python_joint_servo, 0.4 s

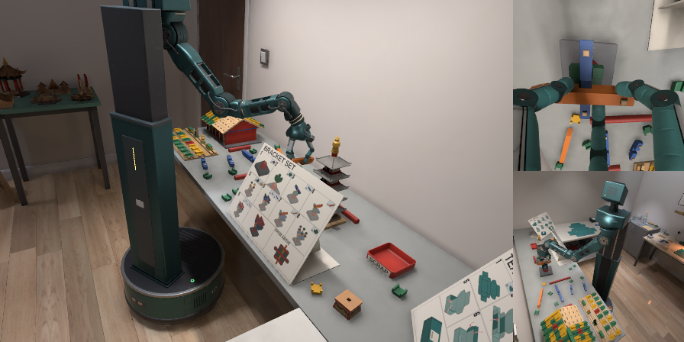R joints 79 36 72 8 -72 164, 190 -541 152, -5 1 -100, -44 90 4, 44, tips 0 -45 154, 30 17 152, -10 6 153. Torso joints 704. Base. Camera -997 -1025 729, 78 43 -45, 51 -86 5
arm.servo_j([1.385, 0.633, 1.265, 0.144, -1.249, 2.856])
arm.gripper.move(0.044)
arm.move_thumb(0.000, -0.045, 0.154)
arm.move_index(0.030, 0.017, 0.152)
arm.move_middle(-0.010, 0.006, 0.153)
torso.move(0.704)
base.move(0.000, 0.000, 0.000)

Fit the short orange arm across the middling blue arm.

arm.servo_j([1.388, 0.620, 1.256, 0.151, -1.219, 2.851])
arm.gripper.move(0.029)
arm.move_thumb(0.000, -0.043, 0.153)
arm.move_index(0.026, 0.015, 0.151)
arm.move_middle(-0.005, 0.002, 0.149)
